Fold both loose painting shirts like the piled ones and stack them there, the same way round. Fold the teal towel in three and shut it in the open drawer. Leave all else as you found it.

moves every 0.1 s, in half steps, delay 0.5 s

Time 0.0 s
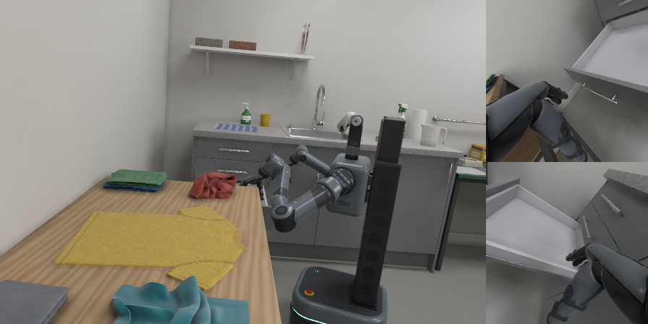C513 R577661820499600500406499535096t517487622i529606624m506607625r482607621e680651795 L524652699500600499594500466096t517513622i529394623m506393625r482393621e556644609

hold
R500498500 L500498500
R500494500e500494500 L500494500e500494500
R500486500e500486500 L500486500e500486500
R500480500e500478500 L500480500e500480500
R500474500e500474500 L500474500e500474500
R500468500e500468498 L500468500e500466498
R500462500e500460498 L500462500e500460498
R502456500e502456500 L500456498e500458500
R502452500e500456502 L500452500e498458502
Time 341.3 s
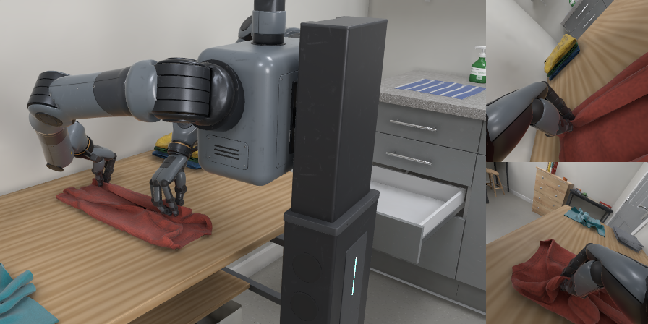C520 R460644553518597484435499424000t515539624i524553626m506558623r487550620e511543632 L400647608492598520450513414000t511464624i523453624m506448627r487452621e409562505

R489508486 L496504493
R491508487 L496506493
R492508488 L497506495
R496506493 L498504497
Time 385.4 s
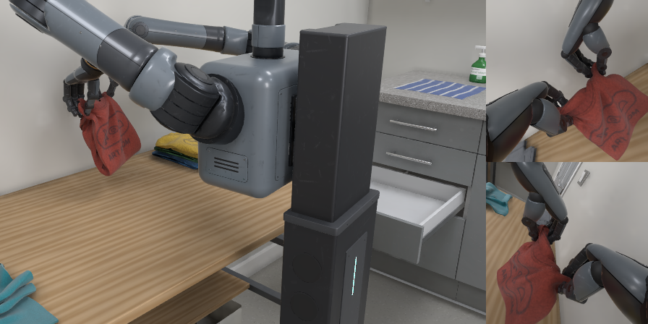C520 R400590621495600498406495467003t518532624i524552625m506551626r487547621e514552633 L396590592495600503582506443000t518456622i525435623m506445628r487447621e415515488

L503500505 B508500447
L503500505 B509499438
R504500502 B510499431
B511499426
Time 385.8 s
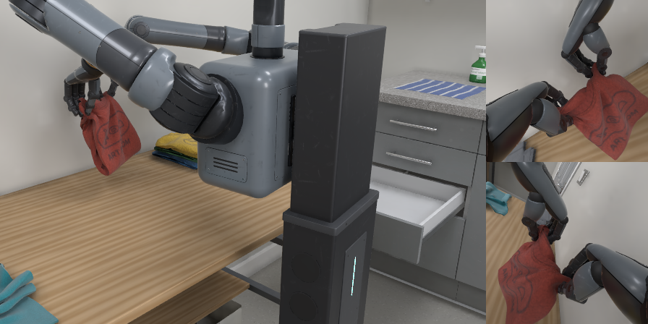C520 R401590623495600499405495468003t518532624i524552625m506551626r487547621e515552634 L397590593495600503581506441000t518456622i525435623m506445628r487447621e414515490

L503498501 B511499425
B511499425
B511499428
B510499432
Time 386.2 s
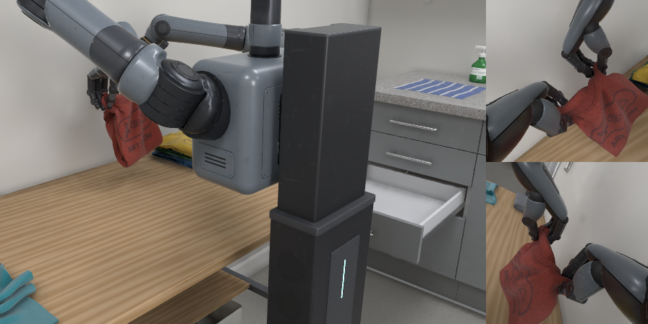C520 R418590642495600499402495482003t517532624i524552625m506551626r487547621e532552635 L409590613496600504571506430000t518456622i525435623m506445628r487447621e410515508

B509499440
B507499450
R498498497 L498498497 B506499462
B504499474
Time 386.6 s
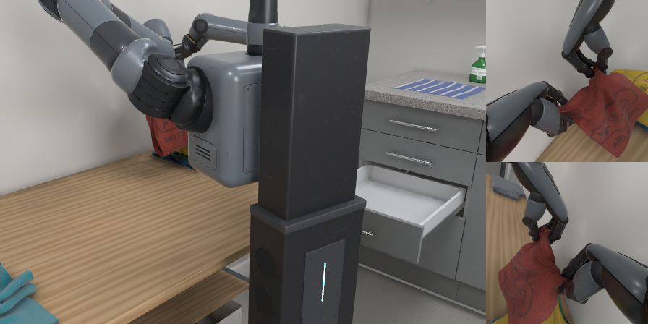C520 R444590663495600500400495502003t516532624i524552625m506551626r487547621e557552633 L429590637496600505556506418000t518456622i525434623m506445628r487447621e410515537

R496498498 L494500499 B502500486
R494500499 L493500497
hold
L499498498499500498500
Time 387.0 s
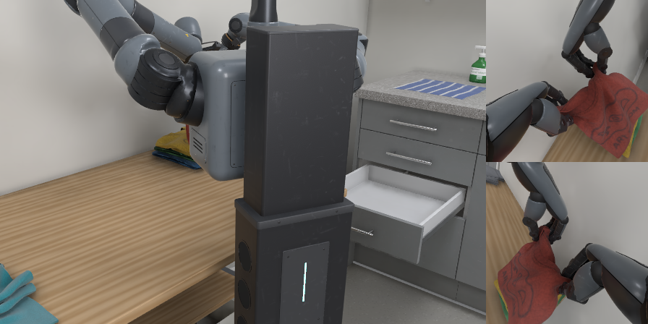C520 R476590679495600501403495523003t515532624i524552625m506551626r487547621e577553627 L456590657497600505537506407000t518456621i525434623m506445628r487447621e415515560

hold
hold
hold
L499500498
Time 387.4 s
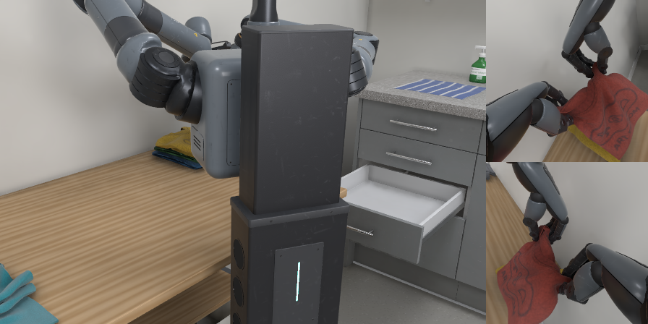C520 R483590682495600501404495528003t515532624i524552625m506551626r487547621e582553625 L462590661498600505532506406000t519456621i525434623m506445628r487447621e417515566

R499498498
hold
hold
hold
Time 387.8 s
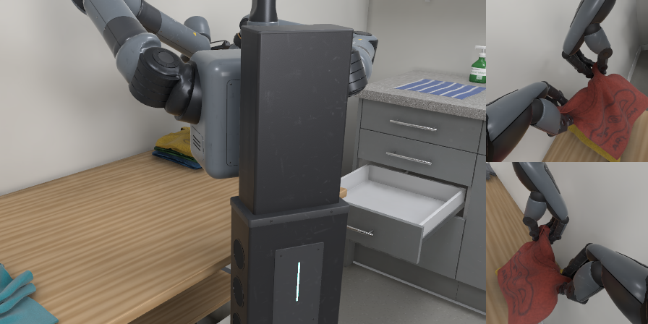C520 R483590682495600502404495528003t515532624i524552625m506551626r487547621e582553625 L462590660498600505533505406000t519456621i525434623m506445628r487447621e416515566

R497510502 L497508502
R490520504 L490518504500498500500
R487526506 L487526506
R485528510 L487528509500498500500
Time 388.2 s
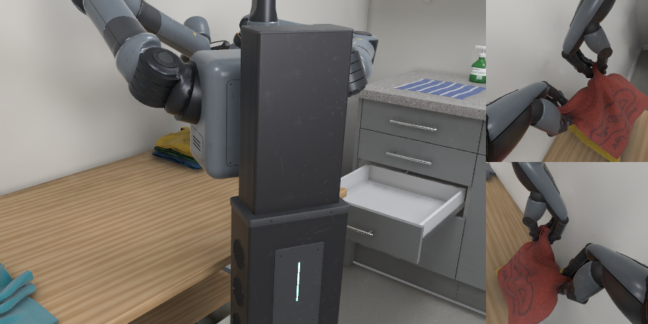C520 R483590682495600502404495528003t515532624i524552625m506551626r487547621e582553625 L462590660498600505533505406000t519456621i525434623m506445628r487447621e416515566

R484528512 L483526511
R484526512 L483524514
R481522515 L480522517
R477522517500502500500 L477522519
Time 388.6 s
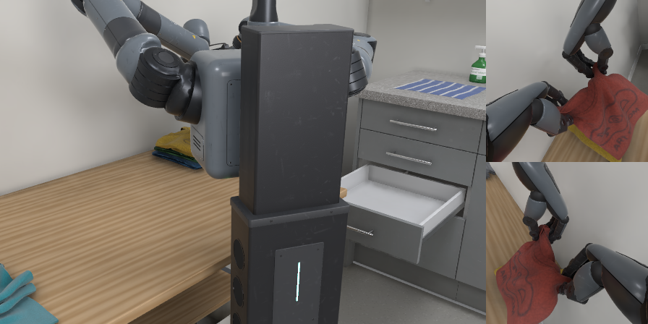C520 R482592682495600502404495528003t515532624i524552625m506551626r487547621e581554625 L461591661498600505533505406000t519456621i525434623m506445628r487447621e416516566

R479522518 L473524522
R479524518 L473524522e500514507
R479524518500502500500 L474524519502502499500e500512507
R477526517 L479524518
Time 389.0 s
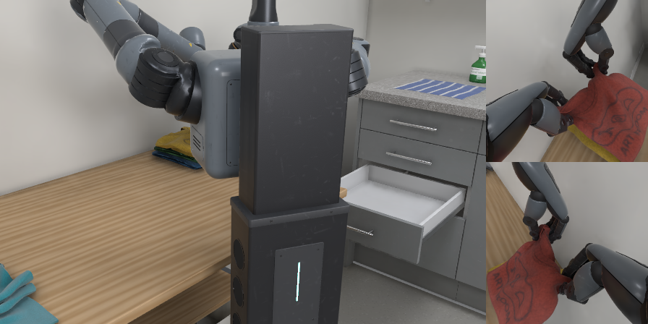C520 R479598685495600501404495528003t515532624i524552625m506551626r487547621e577556627 L457597663498600505534505406000t518456621i525434623m506445628r487447621e415520568

R479526516503504501500 L479528516500502500500
R481526515 L479528516
R484524515500502500500 L482524516
R484524512500502500500 L483524514
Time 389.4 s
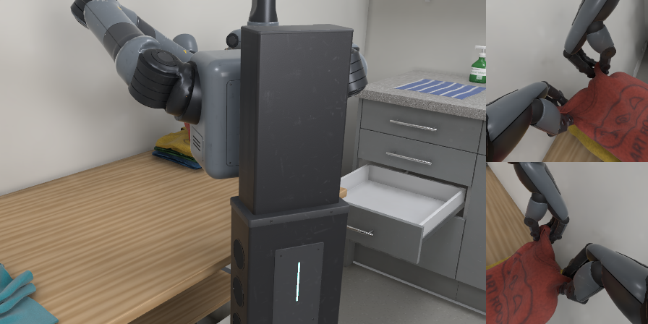C520 R473604689495600501405495529003t515532624i524552625m506551626r487547621e570559628 L451603668498600505534505406000t518456621i525434623m506445628r487447621e415524570

R486522511 L486522511502502499500
R489518509500502500500 L489518509
R493510504 L493508504
hold
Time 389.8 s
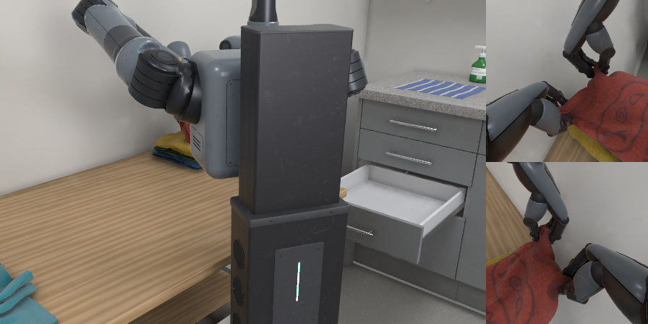C520 R469609692495600502405495531003t515532624i524552625m506551626r487547621e564562629 L447608671498600505533505406000t519456621i525434623m506445628r487447621e414527572

hold
hold
L500500500
hold
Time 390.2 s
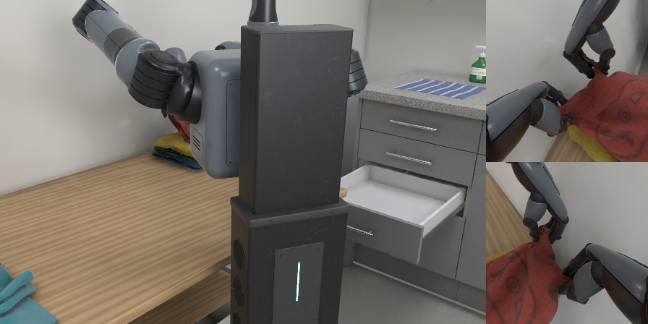C520 R466614695495600501406495533003t515532624i524552625m506551626r487547621e559564629 L444614674499600505532505405000t519456621i525434623m506445628r487447621e414531573

hold
hold
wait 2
R492502503500502500500 L494502502
R484506505 L486506504
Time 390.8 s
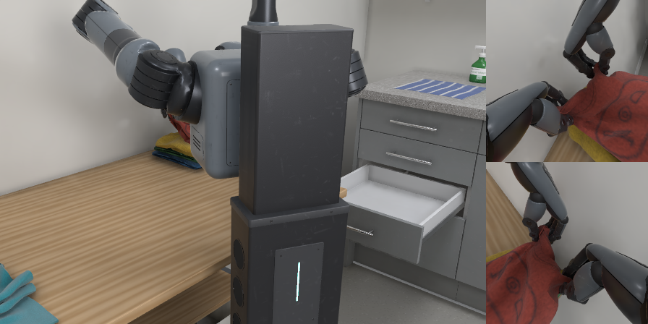C520 R466614695495600501406495533003t515532624i524552625m506551626r487547621e558564629 L444614674499600505532506405000t519456621i525434623m506445628r487447621e414531573

R480510506500502500500 L482510505500502500500
R479512508 L480512506
R479514508502502499500 L482516505
R479518508502504499500 L484522505500502500500
R482520509 L485524507
R484522508501502502500 L485524507e504510507
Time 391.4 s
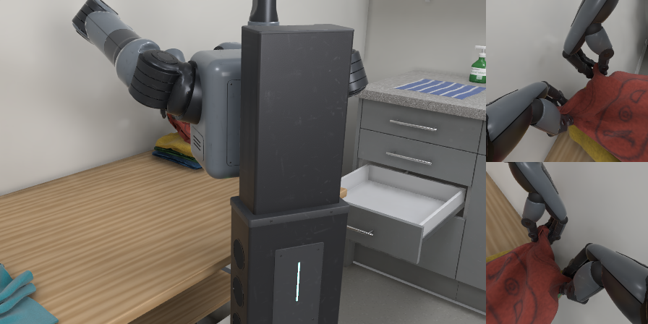C520 R464615695495600501406495534003t515532624i524552625m506551626r487547621e556564629 L442614675499600505532505405000t519456621i525434623m506445628r487447621e414532573

R488524508501504502500 L489526505
R492526505 L492524505
R493524504 L494526502
R494520502 L494522502
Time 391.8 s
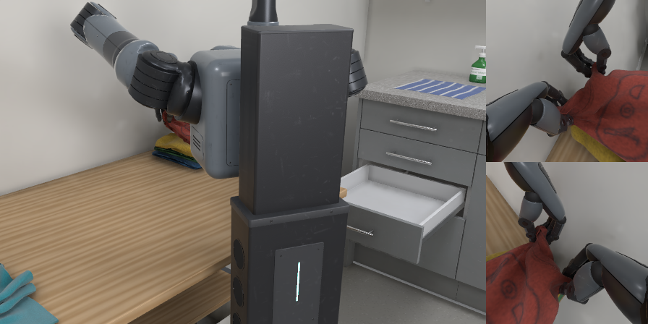C520 R460618697496600502407495535003t515532624i524552625m506551626r487547621e550566628 L438618676499600505531505405000t519456621i525434623m506445628r487447621e413535574

R497512502
L500502500
hold
hold
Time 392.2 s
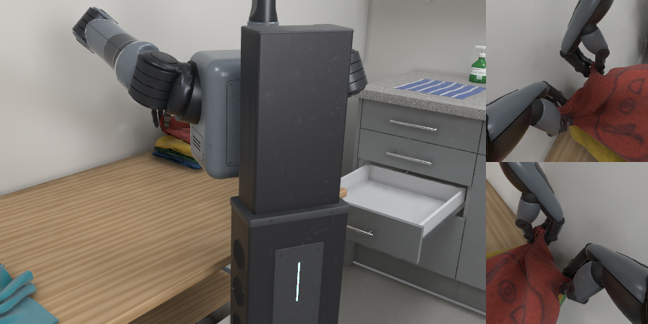C520 R457624698495600502407495537003t515532624i524552625m506552626r487547621e545568627 L436624677498600505530505405000t519456621i525434623m506445628r487447621e413538575

hold
hold
hold
R499502498 L499504498
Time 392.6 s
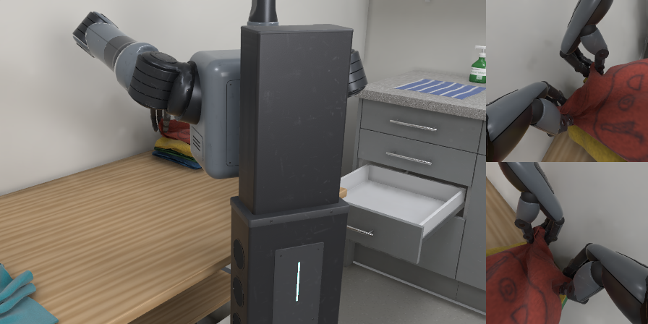C520 R456627699495600502407495537003t515532624i524552625m506552626r487547621e542569626 L435627677498600505530505405000t519456621i525434623m506445628r487447621e413540576

R499504498 L498508497
R496506498 L495510496
R496506498e496496500 L495508496
R499504498
L499502498
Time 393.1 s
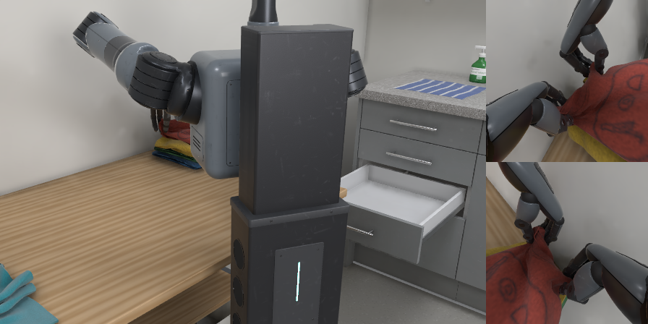C520 R456627699495600502407495537003t515532624i524552625m506552626r487547621e542569626 L435627677498600505530506405000t519456621i525434623m506445628r487447621e413540576

R500500500
hold
hold
Rt508542479i498475487m500484491
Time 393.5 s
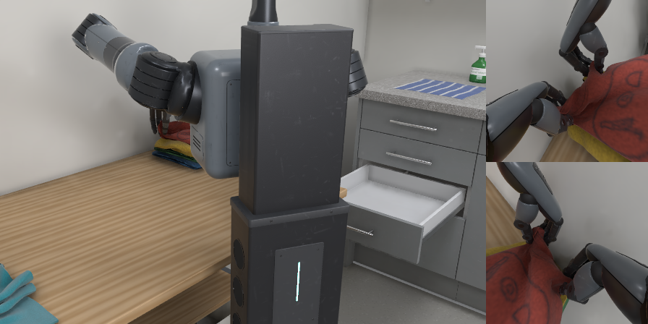C520 R455628698495600502407495537003t515532624i524552625m506552626r487547621e542569626 L434629677498600505530506405000t519456621i525434623m506445628r487447621e412541575

Rt506531487i499486493m500493494r499508501 Lt502480489i499510497m500510493r499494501
Rt503505498i501509500m500513500r498521502 Lt499507500i500498500m500491497r499484501
R498500501t502485501i502521501m500522499r497530501 L498498501t498527502i501489501m500481497r498481500
Rt502480500i502524499r498521499 Lt498531502i501488501m500483498
R498498501t501479500i502521498m500516498r499510498 L498500501t499526501m500484499r499489499
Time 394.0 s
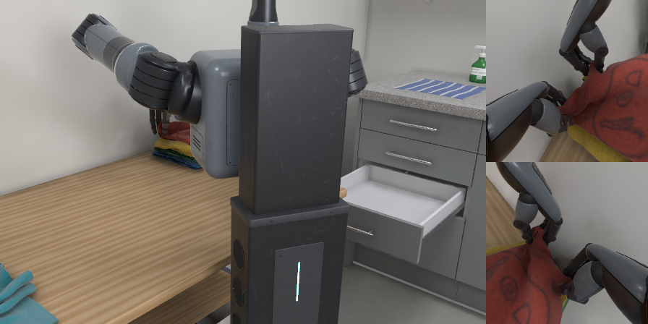C520 R455628698495600502407495537003t515532624i524552625m506552626r487547621e542569626 L434629677498600505530505405000t519455621i525434623m506445628r487447621e412541575

R498498501501500502500t500492500i501509499m500508499r500503498 L498500501t500509500i500497500m500493499
Rt500499500i500501500m500503500 Lt500501500m500497500
R500500500t500502500r500501500 L498498501
R499500503
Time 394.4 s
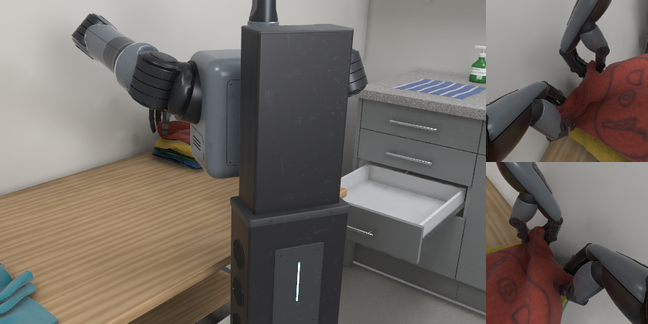C520 R455628699495600502407495537024t516526624i525566626m506568626r485572623e541569626 L434629677498600505530506405025t517471623i526427624m506432625r485430621e412541575

L498498501t500499500
R498498501
L499498503
R500498500499500503500 L499498503
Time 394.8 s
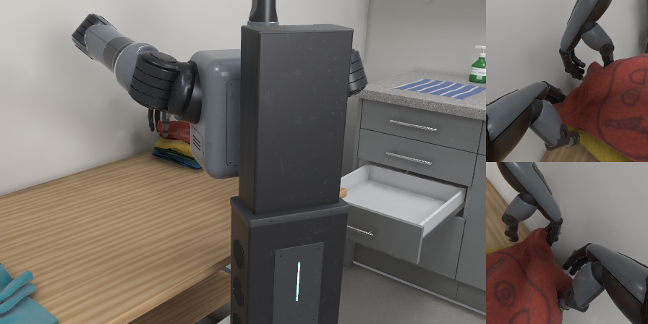C520 R455628699494600503407494537048t517514624i526579625m506578625r485578621e541569626 L434629677498600505530505405048t517486623i526422624m506422624r485422621e412541575

R498498501 L498498501
R499498503 L498498501
R498492501 L497492502
R498484501 L496486500
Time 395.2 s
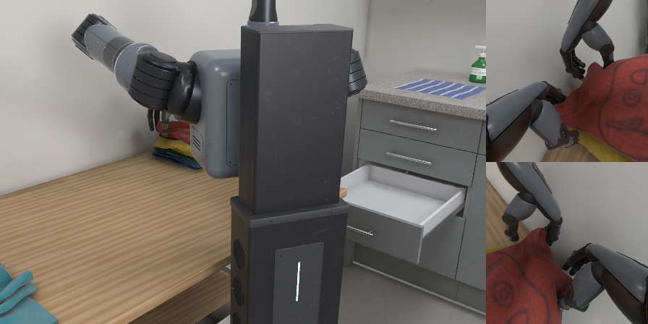C520 R455628699494600503407494537047t517515623i526578625m506578625r485578621e540569626 L433628677498600505530505405047t517485623i526422624m506422625r485422621e412541575

R498478501 L497480499
R501476502 L499476498
R503474501 L498474497
R504472500 L497472495
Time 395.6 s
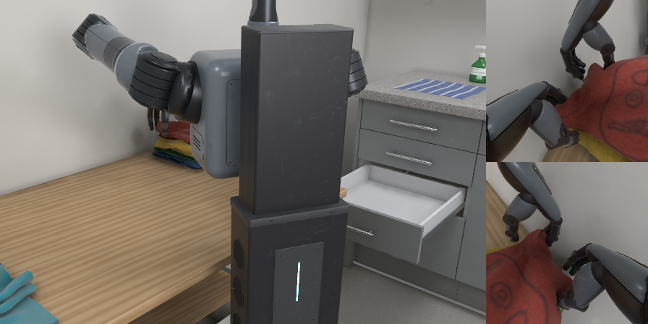C520 R455628700493600502408493537047t517515623i526578625m506578625r485578621e539569625 L433628678498600505530505405047t517485623i526422624m506422625r485422621e412541575

R505470497 L498468494500502500500e499474491
R507466496 L500464493
R511462495 L502458489
R511464495 L501460487498502501500
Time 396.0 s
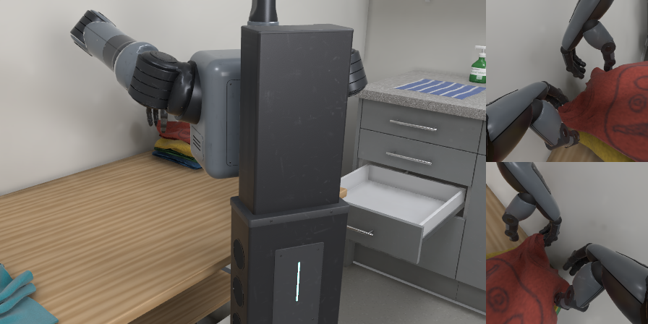C520 R454623700493600502408493538046t517515623i526578625m506578625r485578621e540567626 L432623678498600505530506405046t517485623i526422624m506422625r485422621e412539574

R507476496 L502474492
hold
hold
hold
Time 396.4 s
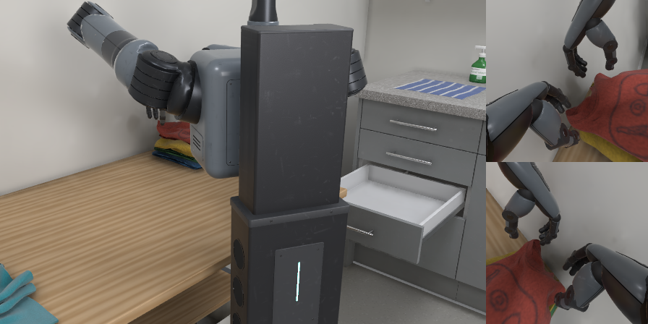C520 R456616700493600502408493537046t517515623i526578625m506578625r485578621e543565627 L432616676499600506529506405046t517485623i526422624m506422625r485422621e411534572

hold
hold
hold
hold
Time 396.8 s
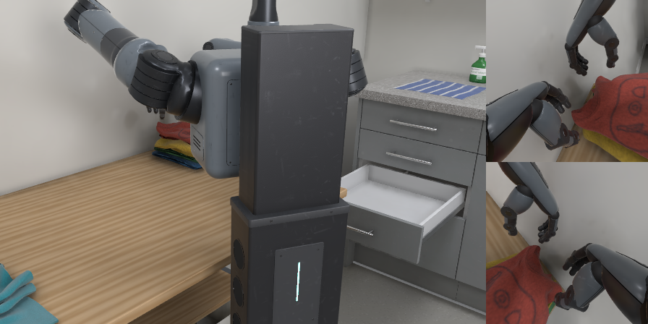C520 R457612699493600502408493537046t517515623i526578625m506578625r485578621e546563628 L432612675498600505528505404046t517485623i526422624m506422625r485422621e410531570

R509502492501502497500 L506504498
R518502484e539492506 L513508499499498498500
R527502478e548492508 L518510498497498499500
R525502477499500498500e544498503 L518510498497498499500
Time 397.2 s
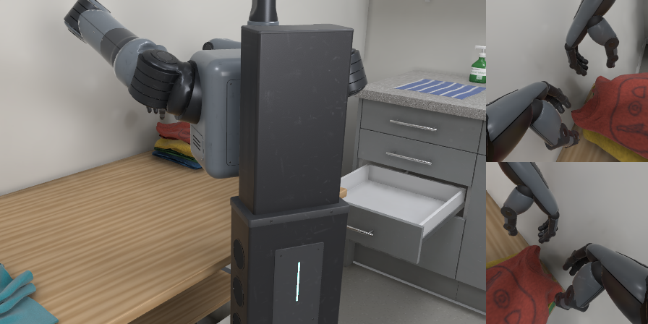C520 R457612699493600502408493537046t517515623i526578625m506578625r485578621e546563628 L432612675498600505528505404046t517485623i526422624m506422625r485422621e410531570

R524506478 L516514499496500498500
R519508481498500497500 L513518499496500498500e511502514
R513508487 L508520502496498500500
R509512492498500497500 L507520503496498500500
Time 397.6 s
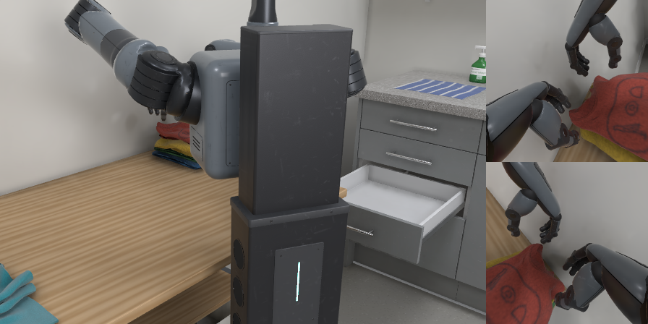C520 R459612697494600503408494538046t517515623i526578625m506578625r485578621e550562628 L434613675499600504529504404046t517485623i526422624m506422625r485422621e411531570

R503520498 L504524502496500498500
R497526502498500497500 L499524506
R494534506 L496526505497500499500
R495536508498498497500 L494526506497500499500
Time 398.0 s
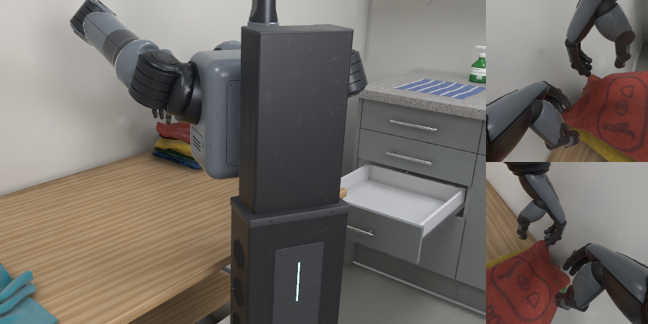C520 R464613693496600502408496538046t517515623i526578625m506578625r485578621e559562629 L437616675500600501530501405046t517485623i526422624m506422625r485422621e413532573

R495534508 L494524506497500499500
R493530507 L494522506
R491524508 L494518506
R489520509 L492516505
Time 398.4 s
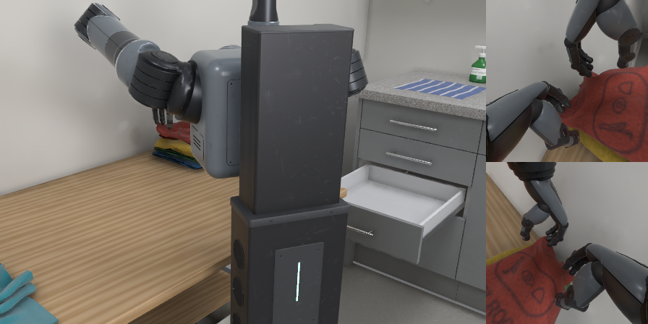C520 R464618692498600501408498538046t517515623i526578625m506578625r485578621e559563629 L438622675501600499530499405046t517485623i526422624m506422625r485422621e414535575

R489518509 L492512505
R491516508 L494510506
L496506505
hold
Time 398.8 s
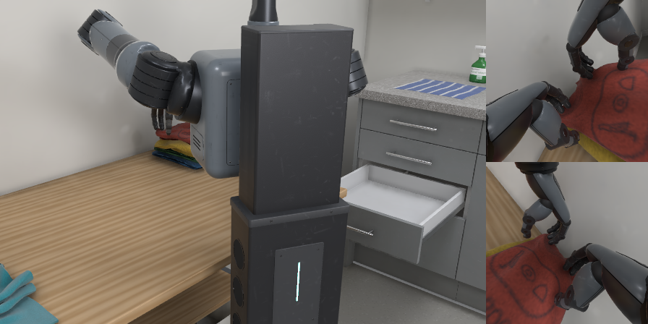C520 R463625694499600500407500537046t517515623i526578625m506578625r485578621e554566628 L437627677501600497530497405046t517485623i526422624m506422625r485422621e415539577

hold
hold
hold
R498504501 L499506498
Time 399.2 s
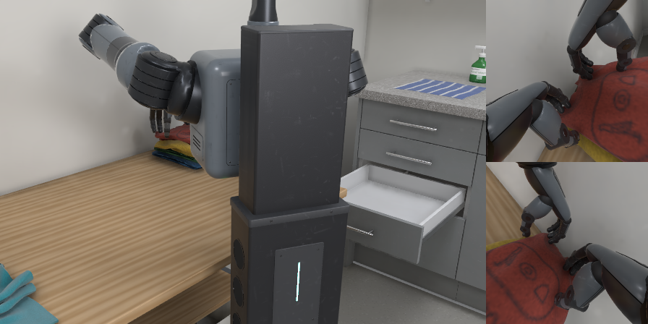C520 R461629696500600500407500537046t517515623i526578625m506578625r485578621e549569627 L435629678501600497530497405046t517485623i526422624m506422625r485422621e416541578

R498508501 L500510500
R498510501 L500510500
R498510501 L498508501
R500510500 L498510501
R500510500 L500510500e507498503
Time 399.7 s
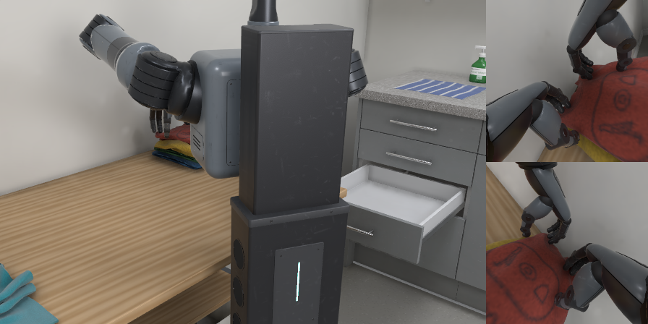C520 R461629696499600500407500538046t517515623i526578625m506578625r485578621e548569627 L435630678501600497530497405046t517485623i526422624m506422625r485422621e416541578

L500506500i500501501e507496503
Rt500501500 L500502500e501502502
hold
R500502500
